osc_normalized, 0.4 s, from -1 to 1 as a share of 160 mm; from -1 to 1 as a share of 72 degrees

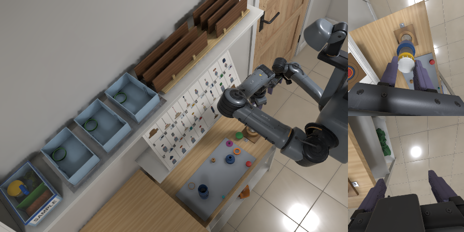R 451 -268 123, 0 0 -100, 0 -100 0, 94. L 399 23 310, 1 -1 -100, -87 50 -1, 34. Base. Camera -17 803 1694, 45 -28 -85, -72 -67 -16

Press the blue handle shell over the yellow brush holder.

[0.000, 0.000, 0.000, 0.000, 0.000, 0.000, -1.00, 0.000, 0.000, 0.000, 0.000, 0.000, 0.000, -0.07, 0.000, 0.000, 0.000]
